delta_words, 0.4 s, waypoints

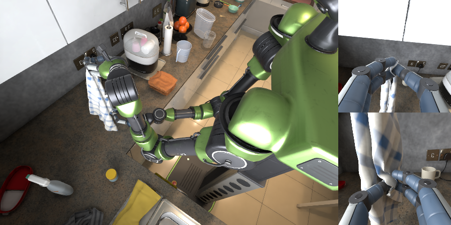R -221 782 485, -94 1 35, 35 0 94, 0, tips 0 -6 145, 12 4 146, -12 3 147. L -241 433 477, -81 27 51, 53 0 85, 0, tips 0 4 145, 12 -6 147, -12 -4 146. Base. Camera 1903, 7 84 54, 100 -9 0

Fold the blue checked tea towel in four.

R right 44 down 4 away 35 cw 1 tipright 5 open 1t500528482i500478487m500475486 L right 8 down 45 near 11 tipnear 3 cw 1 tipright 2t500472482i500524487m500521488 B500500500
